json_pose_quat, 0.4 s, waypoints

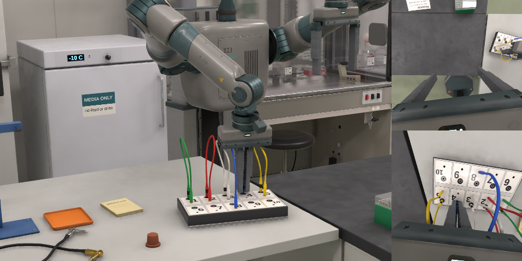R 605 -368 52, -13 6 -99, -38 -93 0, 7. L 601 -41 328, 0 0 -100, 0 -100 0, 128. Camera 1875 -1363 575, -81 54 -22, 56 83 -2
{"right": {"position": [0.605, -0.368, 0.052], "rotation": [0.015, -0.979, 0.191, 0.068], "gripper": 0.007}, "left": {"position": [0.601, -0.041, 0.328], "rotation": [0.001, -1.000, 0.000, 0.001], "gripper": 0.128}}

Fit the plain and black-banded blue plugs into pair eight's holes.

{"right": {"position": [0.606, -0.369, 0.088], "rotation": [0.015, -0.979, 0.191, 0.067], "gripper": 0.000}, "left": {"rotation": [0.000, -1.000, 0.000, 0.001]}}
